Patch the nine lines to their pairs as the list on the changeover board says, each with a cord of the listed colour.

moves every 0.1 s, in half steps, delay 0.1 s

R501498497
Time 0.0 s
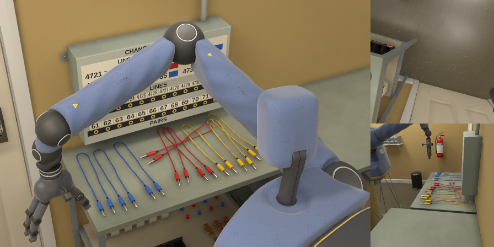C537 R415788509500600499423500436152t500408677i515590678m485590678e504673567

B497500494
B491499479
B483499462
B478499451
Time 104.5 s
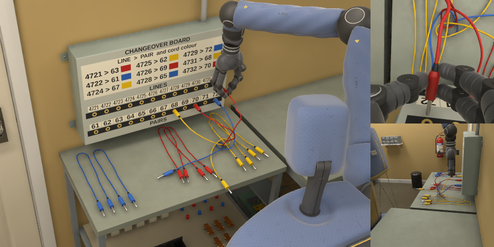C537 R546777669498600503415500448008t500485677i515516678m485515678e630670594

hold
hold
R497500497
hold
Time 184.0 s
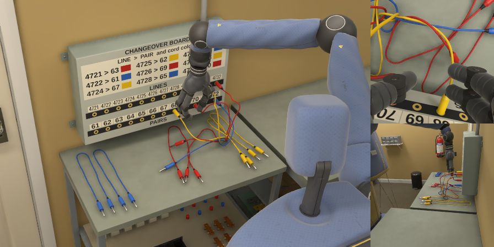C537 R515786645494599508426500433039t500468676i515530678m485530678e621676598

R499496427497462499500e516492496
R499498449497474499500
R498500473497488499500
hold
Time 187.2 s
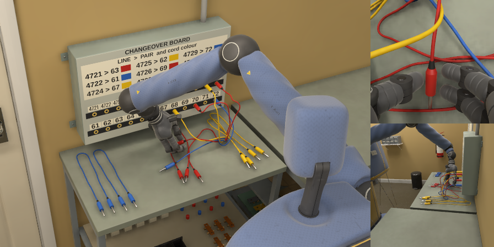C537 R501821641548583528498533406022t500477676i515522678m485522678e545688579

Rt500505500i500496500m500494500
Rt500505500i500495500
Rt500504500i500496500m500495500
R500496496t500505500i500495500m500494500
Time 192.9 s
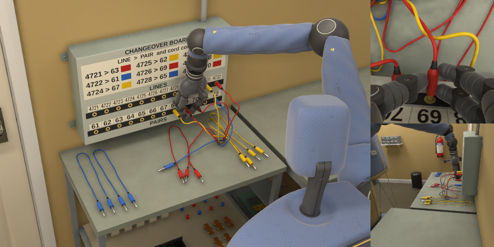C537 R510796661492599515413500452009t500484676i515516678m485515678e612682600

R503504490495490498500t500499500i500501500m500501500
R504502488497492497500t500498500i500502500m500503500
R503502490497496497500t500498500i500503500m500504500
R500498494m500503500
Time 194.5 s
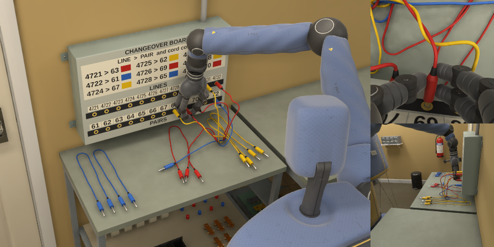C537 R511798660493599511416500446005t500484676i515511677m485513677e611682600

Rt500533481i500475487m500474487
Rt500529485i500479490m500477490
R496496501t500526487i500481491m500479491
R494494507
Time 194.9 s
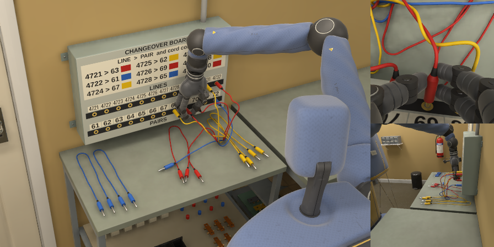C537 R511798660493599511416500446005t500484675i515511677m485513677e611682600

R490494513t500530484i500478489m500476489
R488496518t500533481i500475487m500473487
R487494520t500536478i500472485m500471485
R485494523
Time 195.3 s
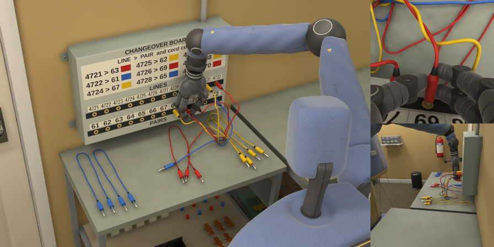C537 R510798661493599510416500446005t500485675i515511677m485513677e609683600

R488494518
hold
hold
R491496510
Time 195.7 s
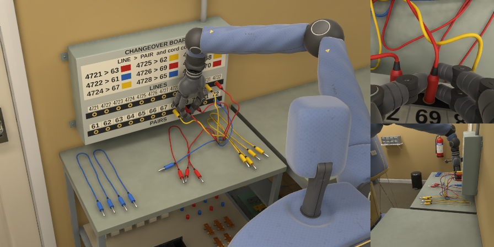C537 R510798662492599510416499446005t500485675i515511677m485513677e609683600

R490496513
R490494513
R491490510
R492490512
R494492511
R491492510
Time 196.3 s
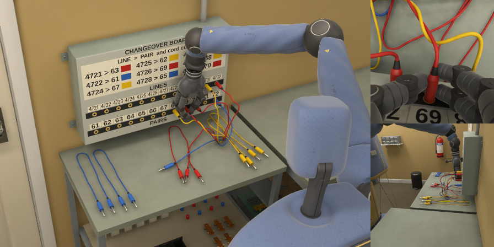C537 R510798663492599510416499445005t500485675i515511677m485513677e608683600

R488494509
hold
R491494510
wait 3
R493492505t500519491i500485493m500484493
R496492500t500499500i500499500m500499500
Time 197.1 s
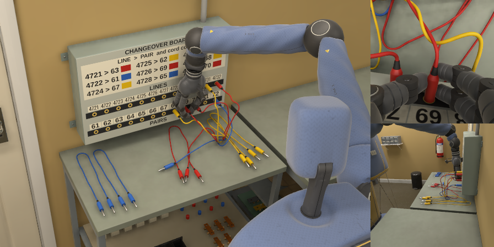C537 R510798663492599510416499446005t500485675i515511677m485513677e609684600

Rt500499500i500501500m500501500
R497494499t500498500i500503500m500503500
Rt500498500i500503500m500504500
Rt500498499i500503499m500504500
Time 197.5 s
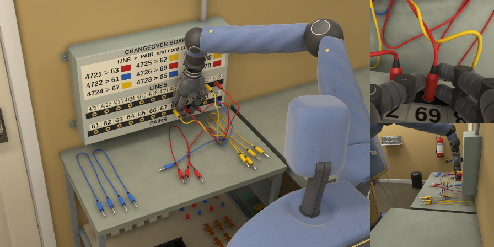C537 R509797663492599511416499446012t500480676i515515678m485515677e609683600

Rm500504500
R499496496m500504500
Rt500502500m500504500
R499494496t500502500
R503480490m500504501
R508460482m500502501
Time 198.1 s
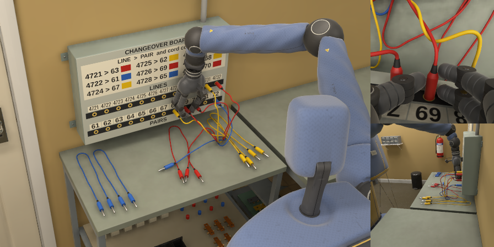C537 R510797663493599511416500446015t500481675i515517677m485519677e609682600

R518434463499494498500m500499500e523464487
R527414444497488497500t500497501i500505501m500502500e534446478
R532404429497480497500t500496501e539442474
R530408419493472494500i500505501e536444471
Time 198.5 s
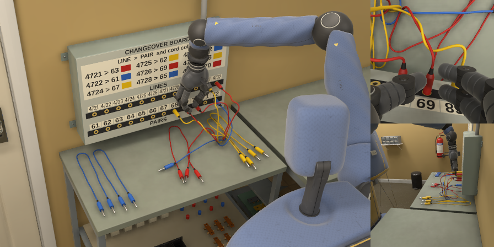C537 R514782654493599510420500441017t500480675i515519677m485520677e618670595

R512422418493454494500t500497501e517448472
R490440420495436493500e495452472
R470464430495426493500e474464478
R458484443496424495500e459476484
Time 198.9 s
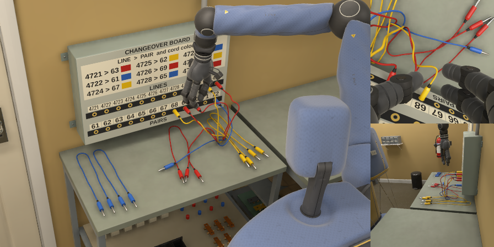C537 R515766636494600505449501414023t500477676i515522678m485522678e619659588

R454496449497422497500e454482486
R452500450499422498500e454482486
R452514450499424498500
R453534452499426498500e455524511
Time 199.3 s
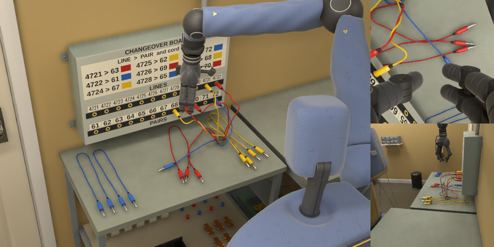C537 R505766626495600500506500400023t500476677i515522678m485522678e609654585

R461574462500438500500e464552529
R471606471500454500500e465558531
R481614480500470500500e469558530
R490606485500482500500e476560531
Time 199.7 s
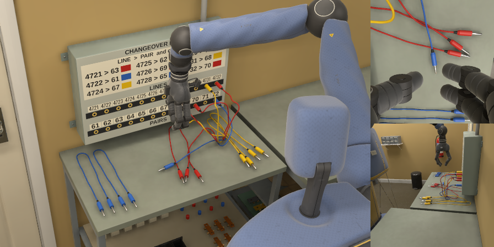C537 R497785618497600498547500412023t500476677i515522678m485522678e601665590

R494576490501490502500e485546523
R494548491501494502500
R498522494
hold
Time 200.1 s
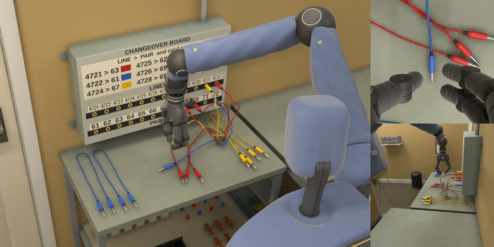C537 R496801617497600498554500416023t500476677i515522678m485522678e598671593

hold
hold
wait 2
R501496497
hold
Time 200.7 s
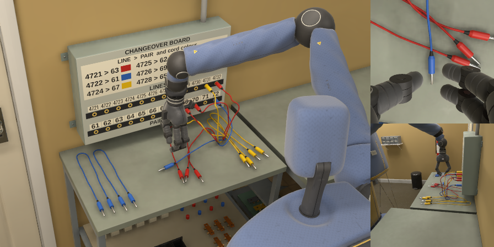C537 R496801617497600498554500416023t500476677i515522678m485522678e599671594

hold
hold
R496512495500498500500t500501499i500499499
R493530494500496500500t500504499i500497499m500498500e492538518
R489550494500494500500t500501500i500499500m500500501e490562528
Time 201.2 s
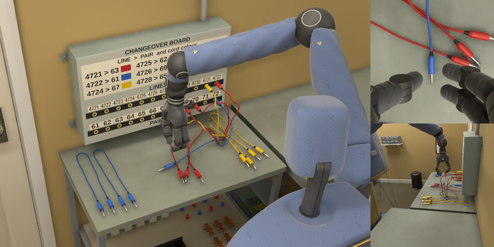C537 R495803616497600498554500416022t500477676i515521678m485522678e598675595

R486566493500492500500t500503500i500498500m500498500
R489572494500492500500t500505498i500496499m500496498
R491564493t500501500i500499500m500499500
R495548493503498501500t500498501i500501501
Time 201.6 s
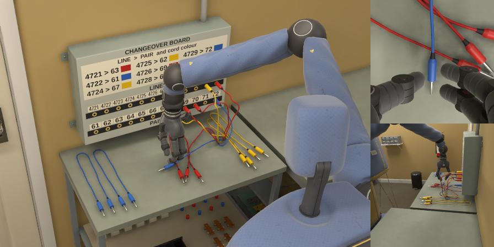C537 R493818616497600497559499419015t500481675i515518677m485519677e594686599

R500532496m500501501
R501520497
R501516497
R499512498t500504500i500496500m500496500
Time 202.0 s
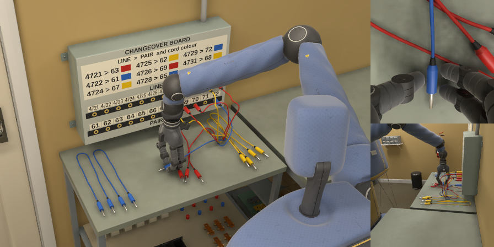C537 R493825615497600498559500419019t500479676i515520678m485520678e593689600

R499512498m500495500
Rt500504500
Rt500504500i500497501m500495500
Rt500504500i500497501m500495500
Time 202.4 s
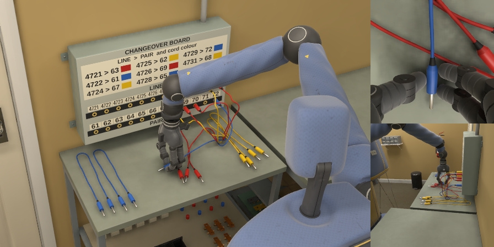C537 R492825616497600499559501419013t500481676i515517677m485516678e593689600

Rt500504500i500497501m500499500
Rt500499500i500496501m500501500
Rt500501499i500500501m500498499
Rt500504498i500498499m500495498
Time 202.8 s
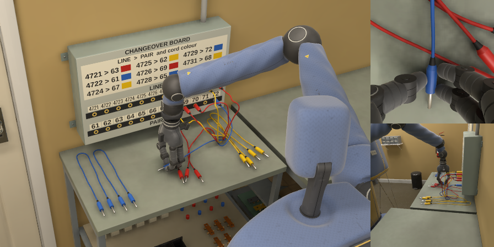C537 R493825615497600499559501419011t500481677i515515678m485515678e593689600

Rt500508498i500496499m500493498
Rt500509497i500495498m500493498
hold
hold
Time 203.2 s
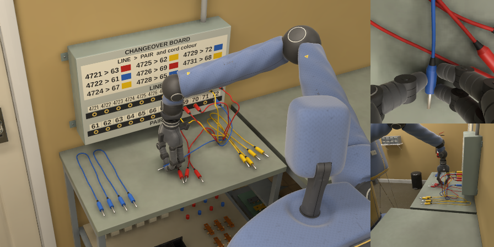C537 R492825616497600499559501419009t500482676i515514677m485513678e593689600

R502508495
R502506495
hold
hold
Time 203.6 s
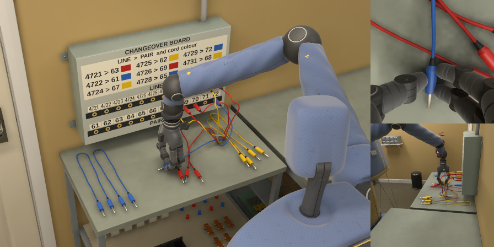C537 R492825615496600499559501419009t500483676i515514677m485513678e593689600

hold
R500494496
R502478495497500499500
R504450499498504501500e508474493
R508426499500510500500
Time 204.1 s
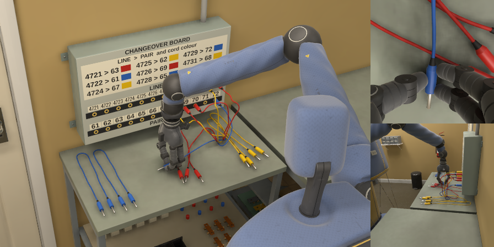C537 R493822615497600497559500419009t500483676i515514677m485513678e595686599

R519410503500524500500
R527402509500538500500
R536404514499548498500
R540410514499552498500e546470492
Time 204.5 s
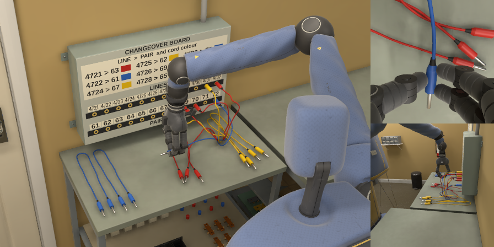C537 R498802617495600499540501408009t500483676i515514677m485513678e605677597

R539420517499556498500e546474492
R538426519500556500500e541482495
R535440523500554500500e533488496
R533452528499554498500
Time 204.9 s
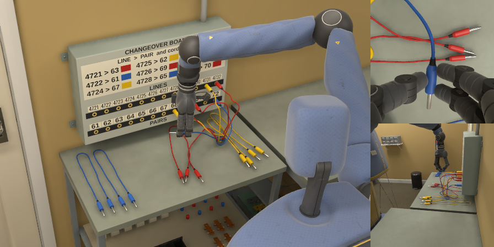C537 R507785622495600500498500400009t500483676i515514677m485513678e616672595

R528462532499556498500
R525470535500556500500e515498500
R527474535502556499500t500502500m500498499e506478489
R526474537501556497500t500498503i500500502m500499502e503482490
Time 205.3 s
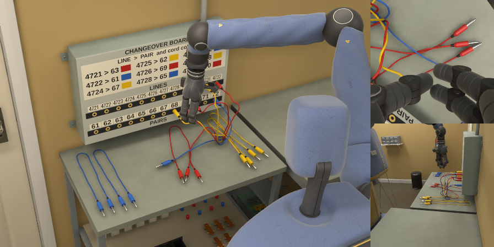C537 R513778630495600502456499410000t500490673i515510676m485508676e620669594

R519476542500554500500t500498503e497498499
R512482551500554500500t500500502i500499502
R502492553501544497500t500503501i500497501
R495498530501520497500t500501500i500501500m500499500
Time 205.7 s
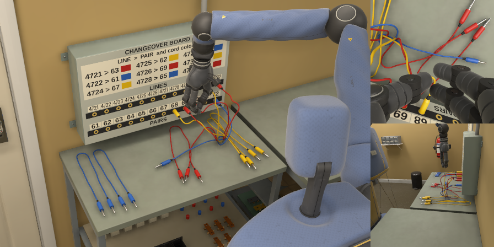C537 R518774640497600503423499436000t500489676i515510678m485507678e618669594

R495498504502504499500t500503499i500498499m500497499
Rt500506497i500495498m500495498
Rt500507497i500494498m500494498
Rm500495498
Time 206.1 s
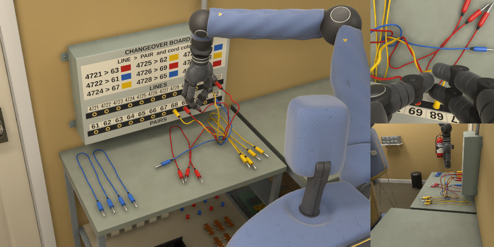C537 R517774643498600503420500440000t500492675i515507677m485505678e618669594

Rt500500501i500501500m500499499
R495492493500494500500t500498501i500503501m500502500
R491482488500484500500t500492501i500508501m500508501
R482472481500470500500t500486501i500513501m500515501
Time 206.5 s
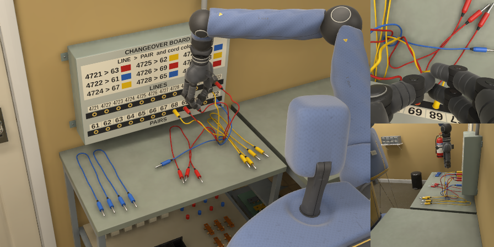C537 R516773642497600503422500437000t500492676i515508677m485506678e618668594

R473466474500454500500t500486500i500513500m500515500
R463468467500440500500e467472483
R460476464499432498500i500505500
R459484462500430500500
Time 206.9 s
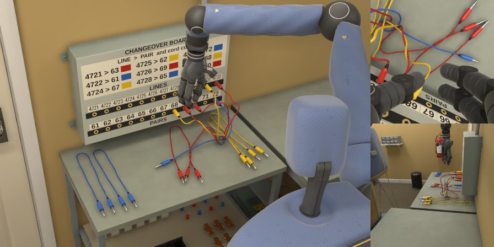C537 R510767637497600502452500412022t500477676i515521678m485521678e611662590

R459492462500430500500
R460498464500430500500
R458500465500430500500e462484485
R460516464498430501500e463490489
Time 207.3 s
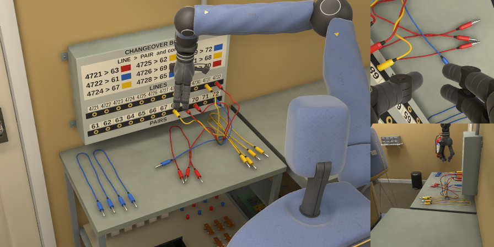C537 R501766629497600500505500400023t500476676i515522678m485522678e604658587

R459538462499432503500e460506497
R466572468501442502500
R476596477500460500500
R483606483500474500500e479572540
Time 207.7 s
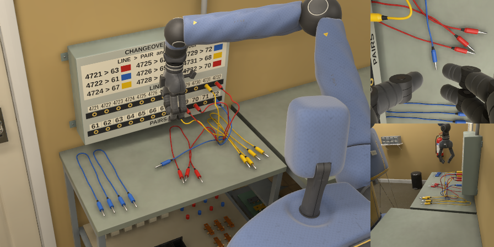C537 R493778623497600498550500413023t500476676i515522678m485522678e596662588

R489602487501484502500e490582545
R494578491501490502500e491564532
R494552491501492502500e490540519
R495524493
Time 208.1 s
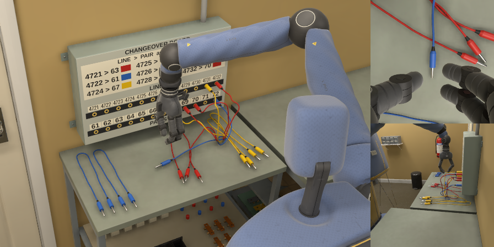C537 R490799621497600497560500420023t500476676i515522678m485522678e594674594

hold
R501500497500500500500
hold
hold
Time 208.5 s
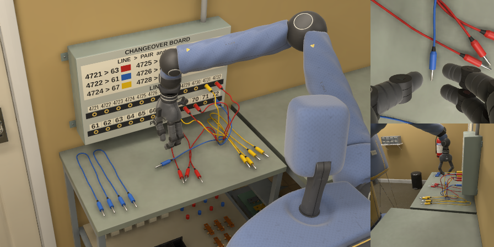C537 R490801620497600497561500421023t500476676i515522678m485522678e594675595

R499506496499500498500t500501500
R497520497t500504499i500497499m500497499
R496542495498500494500t500501500i500500501m500499500
R496564495496502491500t500503499i500498499m500498499
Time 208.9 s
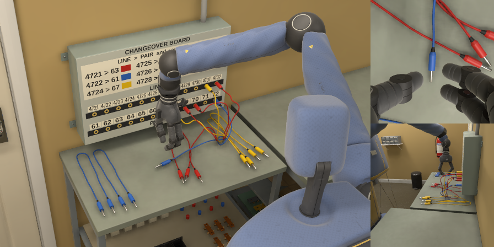C537 R490805620498600497561499421021t500478676i515521677m485521677e590678595

R494576496497502493500t500500501i500498501m500499501
R497570497498500494500t500501500i500499500m500499500e475566519
R499552496t500504499i500497499m500497499e488564520
R500536496t500501500i500499500m500499500
